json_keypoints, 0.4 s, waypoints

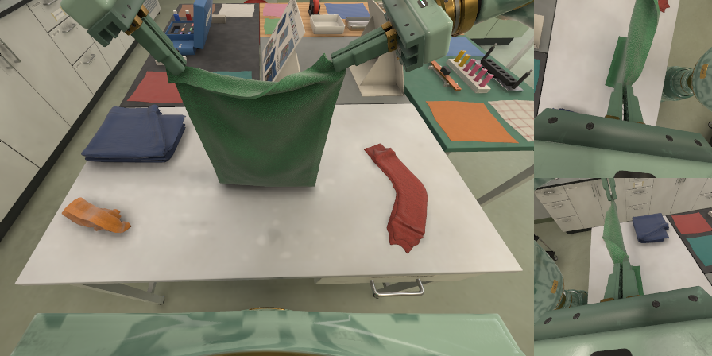R 465 -114 1246, 5 87 -50, 99 0 11, 3. L 460 143 1243, 9 -46 -88, -99 0 -10, 4. Base. Head 0 55. Camera 122 0 1415, 57 0 -82, 0 -100 0
{"right": {"points": [458.2, -218.4, 1305.2, 453.2, -114.4, 1244.4, 475.8, -114.4, 1246.9]}, "left": {"points": [448.8, 197.7, 1349.3, 447.6, 142.6, 1242.0, 471.9, 142.7, 1244.5]}, "base": [0.0, 0.0, 0.000], "head": [0.001, 0.959]}

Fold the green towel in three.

{"right": {"points": [434.5, -218.8, 1273.4, 427.3, -114.8, 1213.1, 447.3, -114.7, 1214.3]}, "left": {"points": [426.7, 197.8, 1317.7, 422.7, 142.6, 1210.8, 442.6, 142.6, 1211.9]}, "base": [0.0, -0.1, 0.000], "head": [0.001, 0.956]}
